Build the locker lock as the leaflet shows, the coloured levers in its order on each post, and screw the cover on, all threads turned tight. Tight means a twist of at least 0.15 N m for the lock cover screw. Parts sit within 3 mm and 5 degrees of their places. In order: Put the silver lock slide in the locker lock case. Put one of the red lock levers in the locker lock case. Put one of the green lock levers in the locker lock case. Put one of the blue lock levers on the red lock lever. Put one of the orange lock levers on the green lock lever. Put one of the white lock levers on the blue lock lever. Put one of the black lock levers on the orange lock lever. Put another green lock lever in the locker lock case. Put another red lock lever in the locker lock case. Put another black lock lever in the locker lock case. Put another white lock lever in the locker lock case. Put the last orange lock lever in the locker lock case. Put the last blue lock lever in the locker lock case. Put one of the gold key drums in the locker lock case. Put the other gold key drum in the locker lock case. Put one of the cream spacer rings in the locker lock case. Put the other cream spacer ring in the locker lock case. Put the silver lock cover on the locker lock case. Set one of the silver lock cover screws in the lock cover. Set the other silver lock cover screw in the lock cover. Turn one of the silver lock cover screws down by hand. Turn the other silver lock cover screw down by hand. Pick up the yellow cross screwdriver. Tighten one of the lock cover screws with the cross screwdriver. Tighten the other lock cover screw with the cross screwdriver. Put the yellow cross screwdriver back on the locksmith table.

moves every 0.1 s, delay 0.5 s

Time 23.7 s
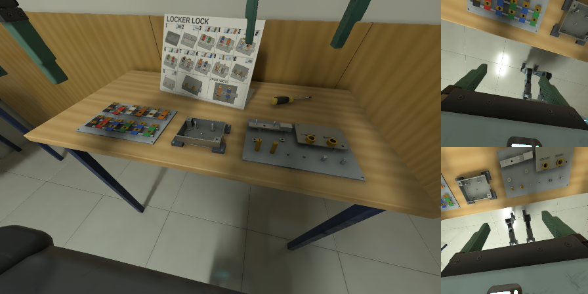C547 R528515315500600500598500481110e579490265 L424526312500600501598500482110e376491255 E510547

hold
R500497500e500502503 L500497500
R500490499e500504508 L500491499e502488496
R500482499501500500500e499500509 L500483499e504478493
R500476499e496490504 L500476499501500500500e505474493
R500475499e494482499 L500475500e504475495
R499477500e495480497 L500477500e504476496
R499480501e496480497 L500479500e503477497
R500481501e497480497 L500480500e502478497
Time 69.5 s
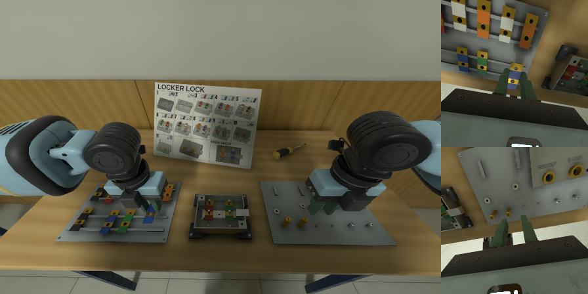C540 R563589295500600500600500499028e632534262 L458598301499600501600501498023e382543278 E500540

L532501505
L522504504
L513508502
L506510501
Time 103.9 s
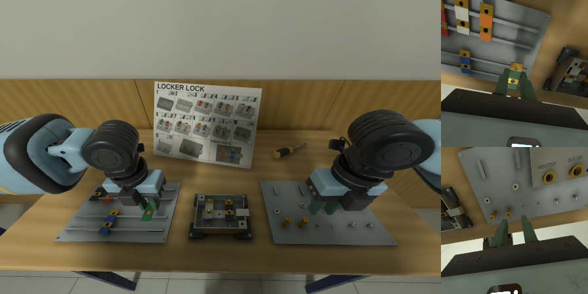C540 R563589294500600500600500499028e632533262 L457597302499600501600501497023e384543279 E500540

L528503504
L518506502
L509509501
L504510501
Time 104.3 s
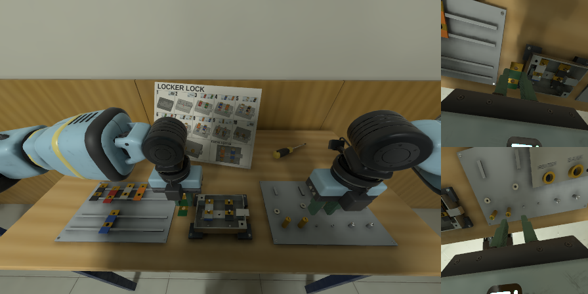C540 R563589294500600500600500499028e632533262 L479598305499600501600501498023e404544292 E500540

hold
L500502500
hold
hold
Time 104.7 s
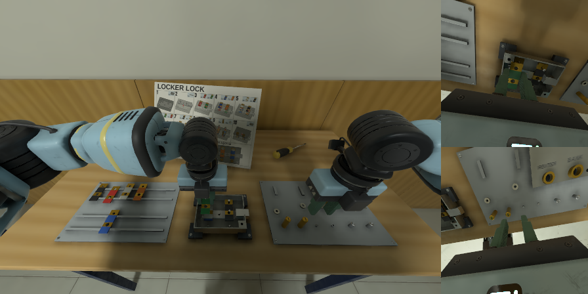C540 R562589294500600500600500499028e632533262 L492599307499600501600501498023e416544297 E500540

hold
hold
hold
L500501500
L500502499
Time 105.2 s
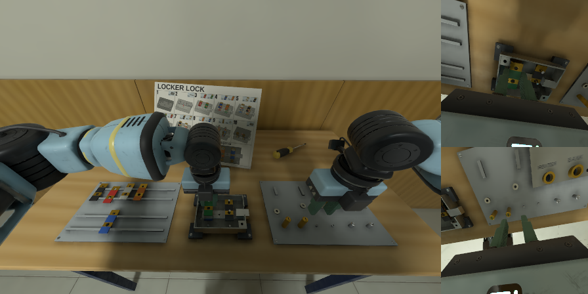C540 R563589294500600500600500499028e632533262 L493602307499600501600501497023e417545297 E500540

L500504499
L500505499
L500505500
L500504500
L500505500
L500505500
L500504500
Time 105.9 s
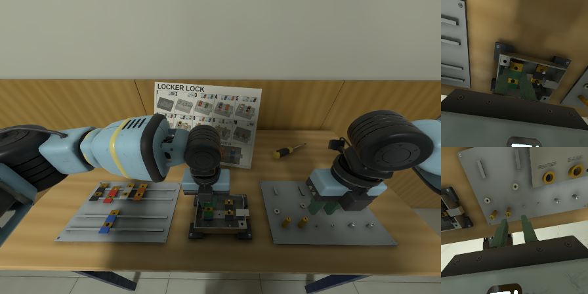C540 R563589294500600500600500499028e632533262 L493603307499600501600501497023e417546297 E500540

L500504500
L500504500
hold
L500500500499501500504
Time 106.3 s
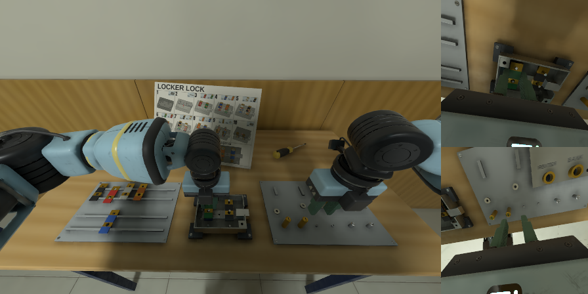C540 R563589294500600500600500499028e632533262 L493605307499600501600501497023e417547297 E500540

hold
L500500500500500500500
hold
hold
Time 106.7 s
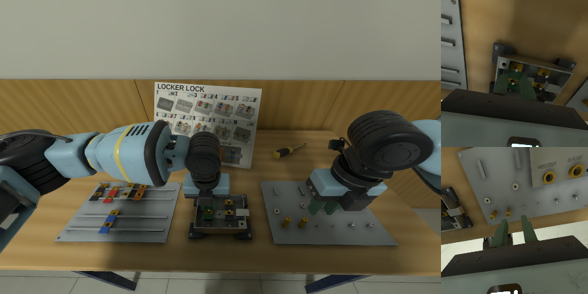C540 R563589294500600500600500499028e632533262 L493607307499600501600501497023e417548297 E500540

hold
hold
L500500500500500500510
L500500500500500500507
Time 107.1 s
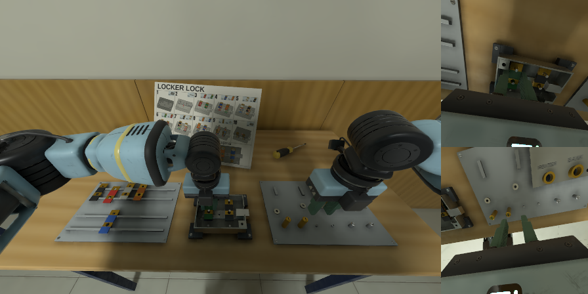C540 R563589294500600500600500499028e632533262 L493607307499600501600501497023e417548297 E500540

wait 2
L500495500
L500486500
L496480501500500500504
L490479502e490486497
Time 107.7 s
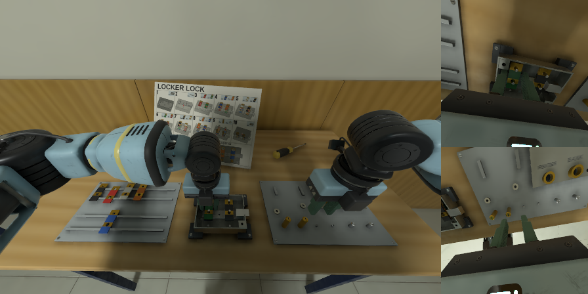C540 R563589294500600500600500499028e632533262 L493607307499600501600501497030e417548297 E500540

L480484503e482488494
L470493505e474496491
L461499507e464500486
L453500509e461500482
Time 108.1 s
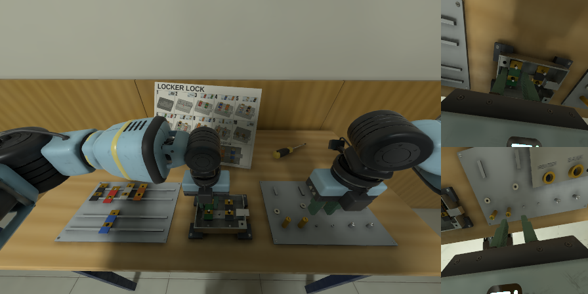C540 R563589294500600500600500499028e632533262 L493603307499600501600501497030e417547297 E500540

L449500509500499500500e459499478
L448502509
L448501509
L447501509
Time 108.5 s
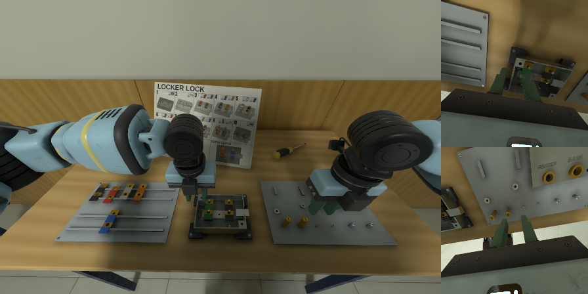C540 R563589294500600500600500499028e632533262 L483598309499600501600501497034e409543294 E500540

L448500509
L448500510e472499472
L448501510500499501500e476497473
L448501510
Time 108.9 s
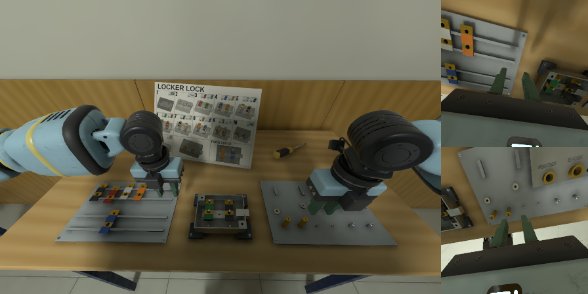C540 R563589294500600500600500499028e632534262 L461598313500600501600500498034e391543285 E500540

L451501508
L458501507
L468504506
L478510504
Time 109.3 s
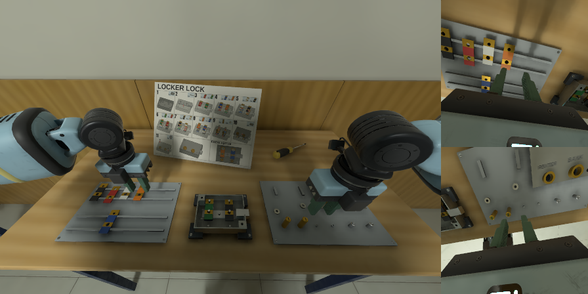C540 R563589294500600500600500499028e632534262 L438598317500600500600500498034e377544273 E500540

L487513503
L494514501
L498511500
hold
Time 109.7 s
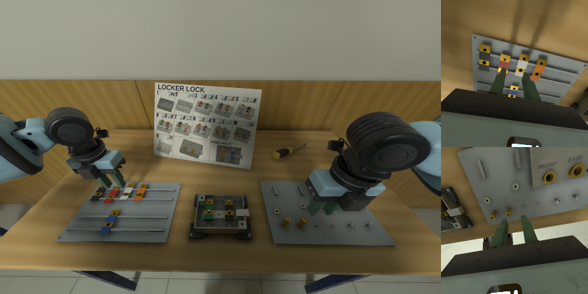C540 R563590295500600500600500499028e632534262 L418599321499600500600501498034e369545263 E500540

hold
hold
hold
hold
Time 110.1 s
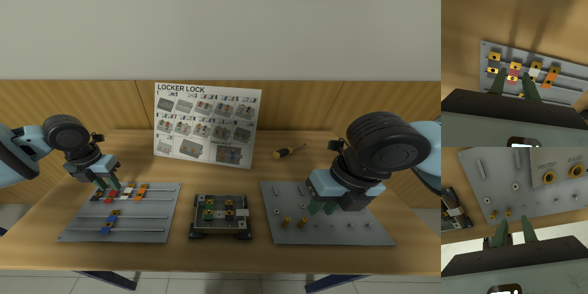C540 R563590295500600500600500499028e632534262 L413605322499600500600501498034e367547260 E500540

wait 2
L500505502
L501509503501501500500
L501510502
L500508500
L500505500
L500502500
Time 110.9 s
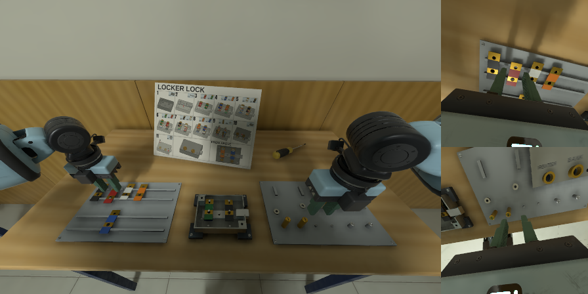C540 R563590295500600500600500499028e632534262 L413606322499600500600501498034e367548260 E500540

hold
L500502500500500500484
hold
hold
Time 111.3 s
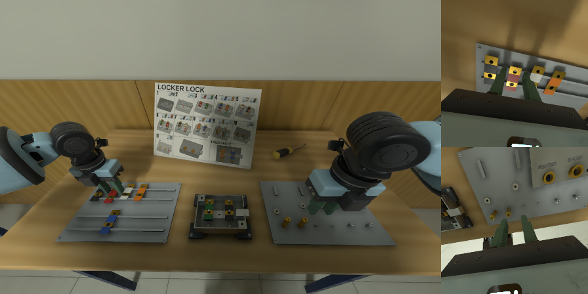C540 R563590295500600500600500499028e632534262 L413609323499600501600501497034e367549260 E500540

hold
L499500500
L499491500499500500493
L501480500
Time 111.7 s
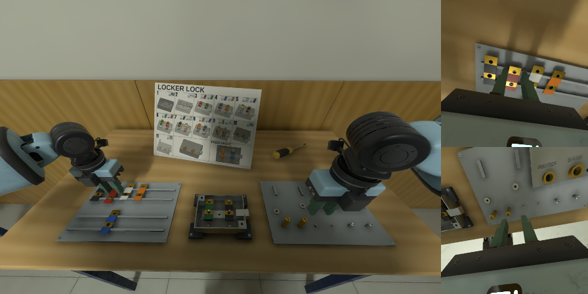C540 R562590295500600500600500499028e632534262 L413609323499600502600501497023e367549260 E500540

L508473499e502488504
L517473497
L528482496
L539493495
L547500493
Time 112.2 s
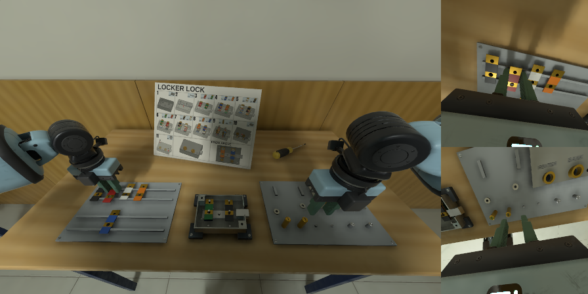C540 R563590295500600500600500499028e632534262 L413605323499600501600501497023e367548260 E500540

L551501493e522497527
L553500493
L552500493
L553501492
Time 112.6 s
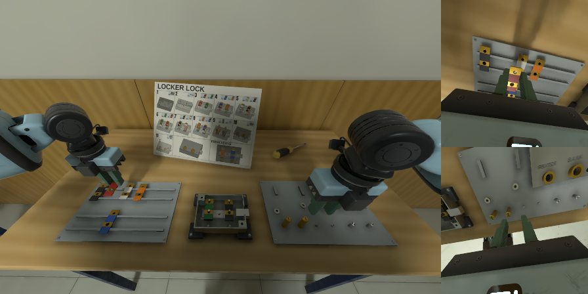C540 R563589294500600500600500499028e632533262 L422597321499600501600501498023e369544263 E500540

L553501493
L552501493e538498527
L552501493500500500500e540496525
L552501493e542498523
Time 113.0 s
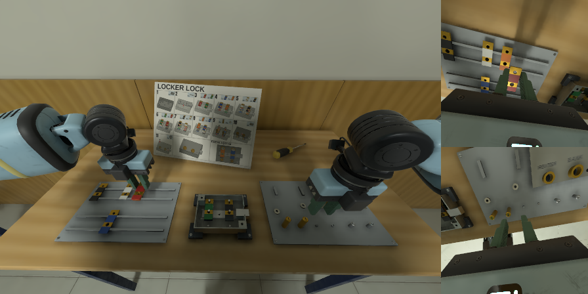C540 R562589294500600500600500499028e632533262 L445597318499600501600501498023e378543274 E500540

L552501493e545501521
L552501492e546501518
L551500493e545498514
L547500493
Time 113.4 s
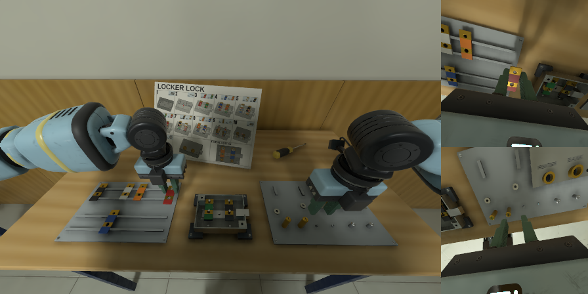C540 R563589294500600500600500499028e632533262 L471598314499600501600501498023e398543289 E500540

L541501494
L530504496
L519505498
L511508499
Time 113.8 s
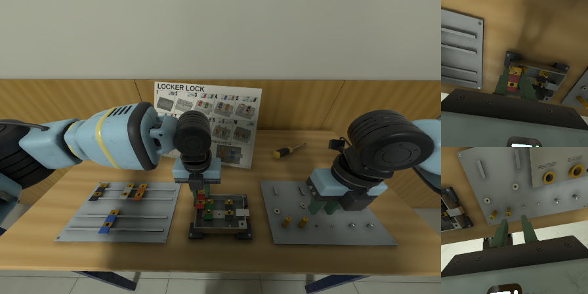C540 R563589294500600500600500499028e632533262 L491598311499600501600501498023e413543296 E500540

L505510499
L501507500
hold
L500500500
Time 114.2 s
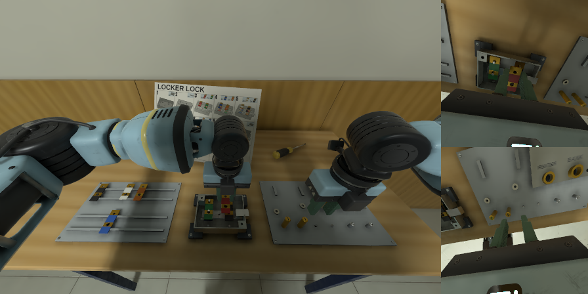C540 R562589295500600500600500499028e632534262 L506599309499600501600501498023e429544299 E500540

hold
hold
hold
hold
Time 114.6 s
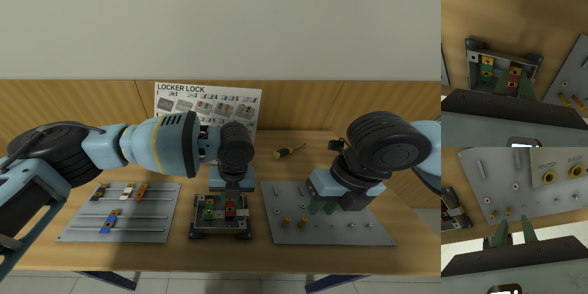C540 R563589295500600500600500499028e632534262 L509603309499600501600501497023e432546300 E500540

L500501500499500500500
L499503501
L499504501
L499504500
L500504500
L500505500
L500505500
L500505500
L500505500
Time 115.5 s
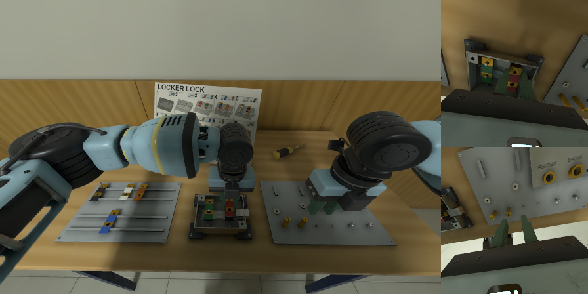C540 R563589295500600500600500499028e632534262 L508604309499600500600501497023e432547300 E500540

L500505500
hold
L500501500
hold
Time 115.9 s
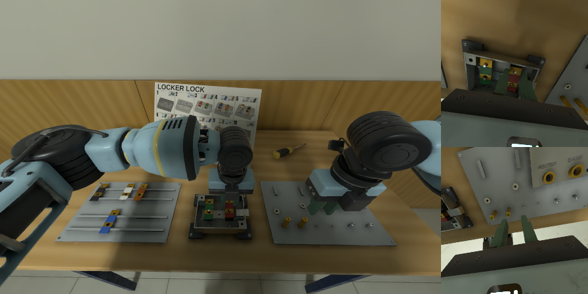C540 R563589295500600500600500499028e632534262 L508606309499600500600501497023e432548300 E500540

hold
L500500500500500500510
L500500500500500500507
hold
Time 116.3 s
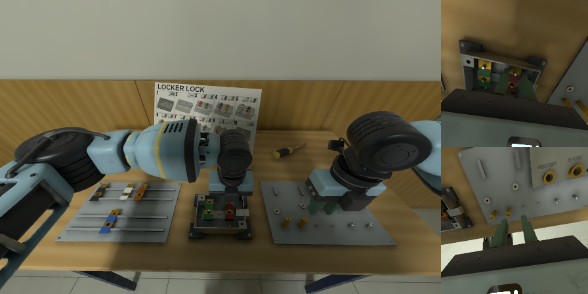C540 R563589295500600500600500499028e632534262 L508607309499600500600501497023e432549300 E500540

hold
L500495500
L500485500
L496479500500500500504
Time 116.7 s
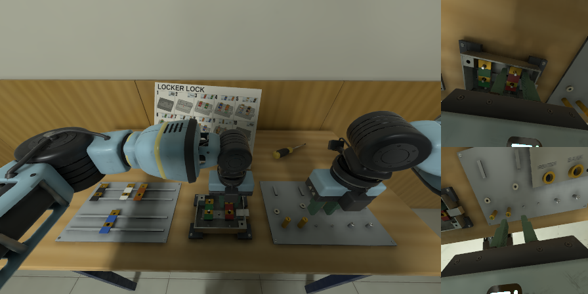C540 R563589295500600500600500499028e632534262 L508607309499600500600501497033e432549300 E500540

L489480501e489486499
L479485503
L468493504
L459498505
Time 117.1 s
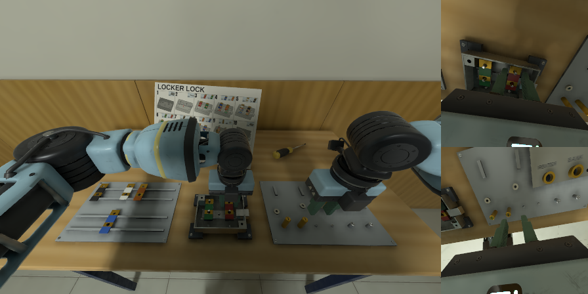C540 R563589295500600500600500499028e632534262 L508606309499600500600501497030e432548300 E500540

L451501506
L447501507500500500500e451499484
L446500507e453497481
L447500507
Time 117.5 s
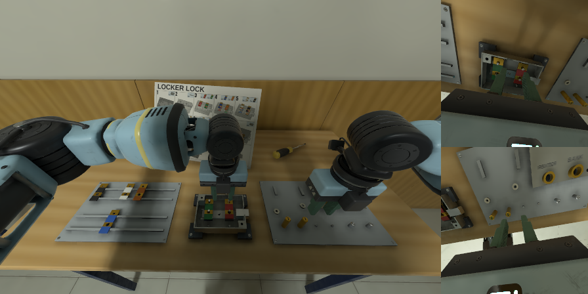C540 R562589294500600500600500499028e632534262 L500598310499600500600501497034e423543298 E500540

L447501507
L446501507
L446500507500499500500
L447500506e466497471
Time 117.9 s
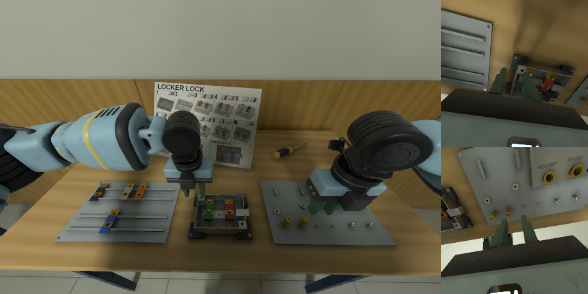C540 R563589294500600500600500499028e632534262 L480598312500600501600500497034e408543294 E500540

L446500507
L447500507
L446501507
L446501507
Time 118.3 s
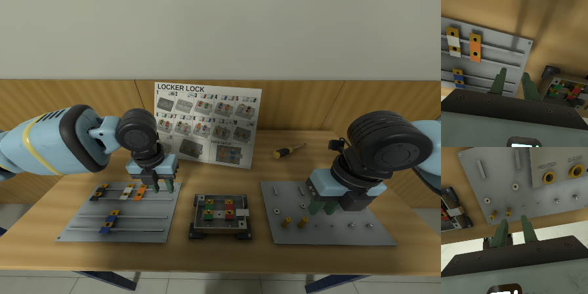C540 R563589294500600500600500499028e632534262 L454598316500600500600500498034e385545281 E500540

L446500507
L451500506
L457501505e488498480
L466505504
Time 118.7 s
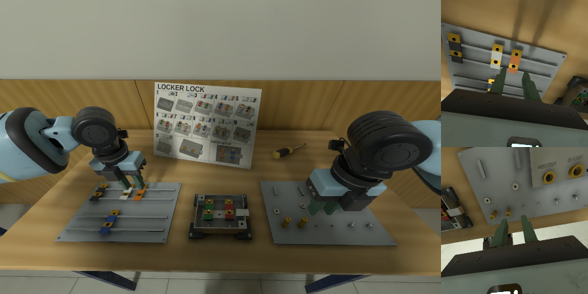C540 R563589295500600500600500499028e632534262 L433598319500600500600500498034e375544271 E500540

L476509503501499501500
L486513502
L494514501
L498512500
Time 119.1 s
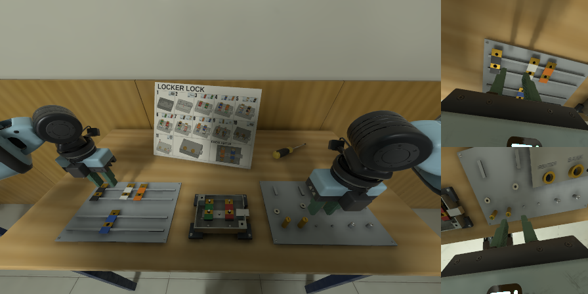C540 R563589294500600500600500499028e632534262 L409599322500600500600500498034e366545258 E500540

L500505500500500500500
hold
hold
hold
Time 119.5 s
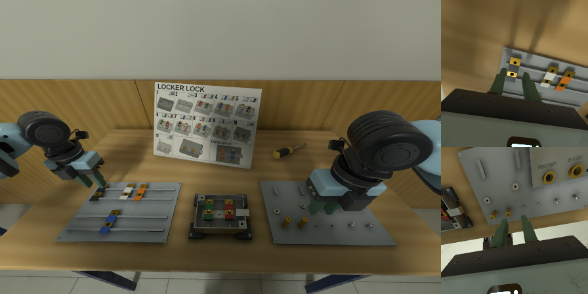C540 R563589294500600500600500499028e632534262 L401603323499600501600501499034e364546255 E500540

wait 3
L500505501
L499509501500501500500
L499510501
L500508500
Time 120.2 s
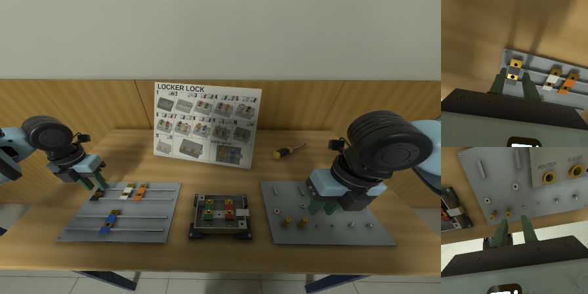C540 R563589294500600500600500499028e632534262 L401605323499600501600501499034e364547255 E500540

L500505500
hold
L500501500500501500484
hold
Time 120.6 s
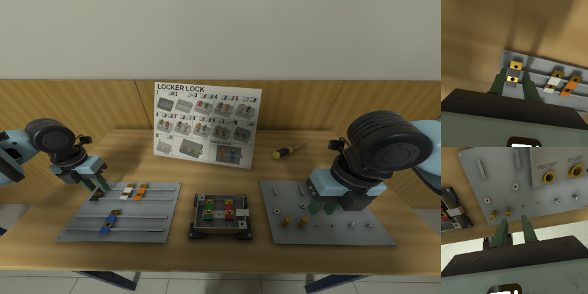C540 R563589294500600500600500499028e632534262 L401607323499600500600501498034e364548255 E500540

L500501500500500500500
hold
L500496500
L500486500500500500493
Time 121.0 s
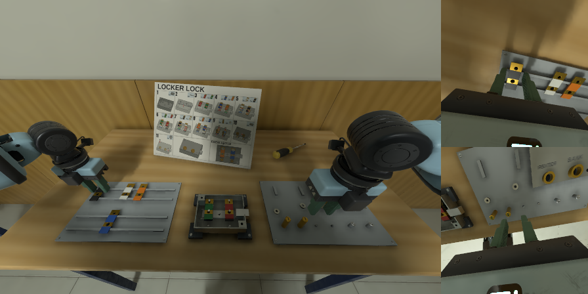C540 R562589295500600500600500499028e632534262 L401609323499600501600501498034e364548255 E500540

L504476499
L511471498
L521477496e505490509
L533488495
L542496493
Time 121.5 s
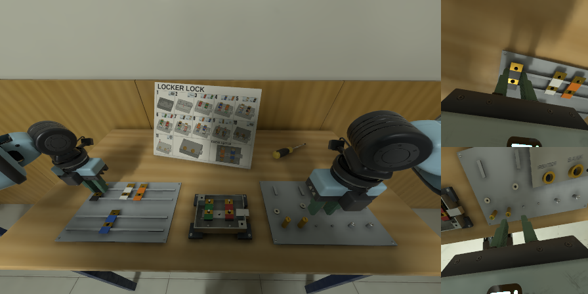C540 R563589294500600500600500499028e632534262 L401608323499600501600501497023e364548255 E500540

L548501492
L551501492
L551500492e519497526
L551500492e523496528
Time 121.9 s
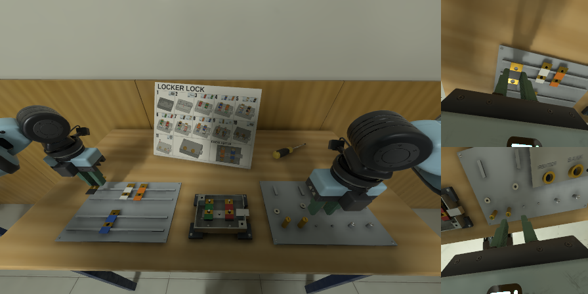C540 R563589295500600500600500499028e632534262 L406598322499600501600501498023e365545256 E500540

L551501492e523498527
L551502491e527499528
L551501491e532498529
L551499492
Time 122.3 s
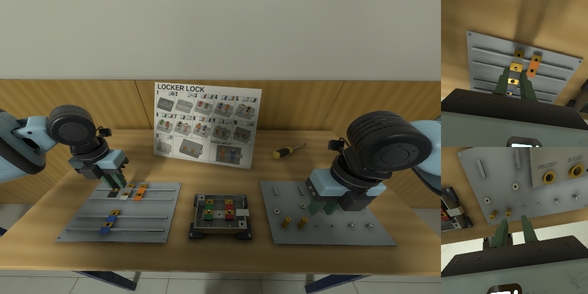C540 R563589295500600500600500499028e632534262 L429597318499600501600501498023e373544268 E500540

L551501491
L551501491
L551501491
L548500492
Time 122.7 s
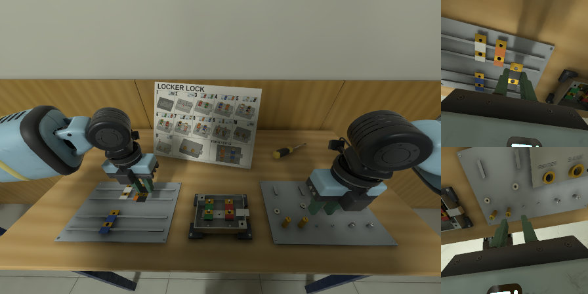C540 R563589294500600500600500499028e632533262 L451597314499600501600501498023e385543280 E500540

L542500493500500500500e538498516
L533502494e530497511
L523504496
L514507498
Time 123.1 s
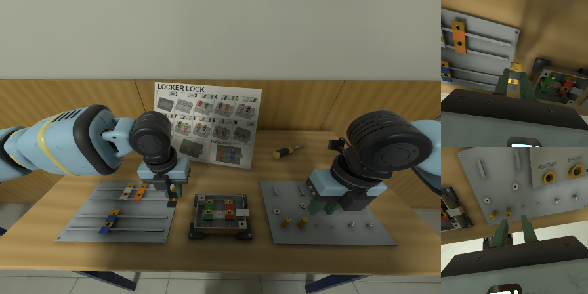C540 R563589294500600500600500499028e632534262 L474598310499600501600501498023e402544291 E500540

L507511499
L503508500
L501504500
hold
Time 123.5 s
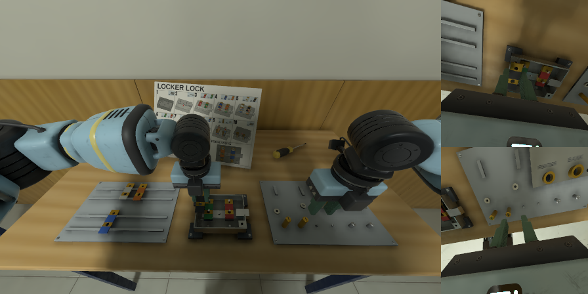C540 R562589294500600500600500499028e632533262 L489598308499600501600501498023e413543296 E500540

hold
hold
hold
hold
